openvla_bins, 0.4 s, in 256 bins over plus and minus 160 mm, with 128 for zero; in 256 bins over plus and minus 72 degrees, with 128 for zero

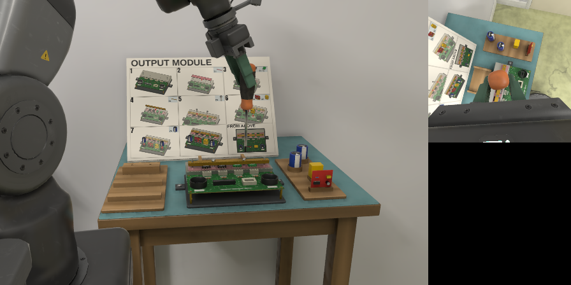R 68 -137 816, 40 80 45, 42 28 -87, 32. Base. Camera 360, 0 -95 -30

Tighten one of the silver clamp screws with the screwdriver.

128 132 128 128 127 127 0 128 128 128
